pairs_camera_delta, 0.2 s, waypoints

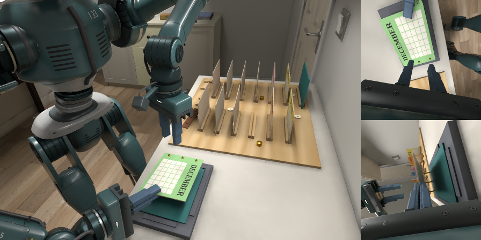R -59 164 560, 76 -31 57, 2 89 46, 2. L -22 38 604, 5 83 56, -65 -40 65, 32. Base. Camera 521, -6 -83 -56

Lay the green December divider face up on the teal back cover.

R: position x=+1 y=+1 z=+2 rotation rx=-2.2 ry=+0.0 rz=+0.6 grip=-2 | L: position x=+13 y=-18 z=+22 rotation rx=-0.2 ry=-1.2 rz=-1.1 | base forward=+0 left=+0 turn_left=+0.0
